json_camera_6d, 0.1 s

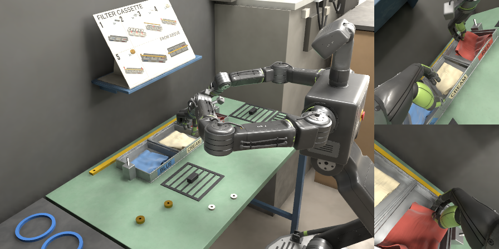R 66 -61 1852, -2 85 53, -80 -33 50, 0, tips 14 43 122, 24 57 125, 6 57 124, -11 43 56, -22 42 51. L 12 21 1597, -2 81 58, 49 51 -70, 36, tips 14 -21 125, 24 -72 125, 7 -72 126, -10 -40 66, -22 -39 60. Base. Camera 915, -5 -88 -48
{"right": {"position": [0.066, -0.061, 1.852], "rotation": [-0.597, 0.410, -0.690, -0.802, -0.329, 0.498], "gripper": 0.000, "thumb": [0.014, 0.043, 0.122], "index": [0.024, 0.057, 0.125], "middle": [0.006, 0.057, 0.124], "ring": [-0.011, 0.043, 0.056], "little": [-0.022, 0.042, 0.051]}, "left": {"position": [0.012, 0.021, 1.597], "rotation": [0.872, -0.270, 0.408, 0.489, 0.514, -0.705], "gripper": 0.036, "thumb": [0.014, -0.021, 0.125], "index": [0.024, -0.072, 0.125], "middle": [0.007, -0.072, 0.126], "ring": [-0.010, -0.040, 0.066], "little": [-0.022, -0.039, 0.060]}, "base": [0.000, 0.000, 0.000]}

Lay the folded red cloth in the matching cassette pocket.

{"right": {"position": [0.056, -0.054, 1.865], "rotation": [-0.597, 0.409, -0.690, -0.802, -0.332, 0.497], "gripper": 0.000, "thumb": [0.018, 0.064, 0.112], "index": [0.022, 0.045, 0.120], "middle": [0.005, 0.046, 0.119], "ring": [-0.011, 0.043, 0.056], "little": [-0.022, 0.042, 0.052]}, "left": {"position": [0.012, 0.021, 1.597], "rotation": [0.872, -0.269, 0.408, 0.488, 0.514, -0.705], "gripper": 0.036, "thumb": [0.015, -0.022, 0.125], "index": [0.024, -0.072, 0.125], "middle": [0.007, -0.071, 0.126], "ring": [-0.010, -0.040, 0.065], "little": [-0.022, -0.040, 0.059]}, "base": [0.000, 0.000, 0.000]}
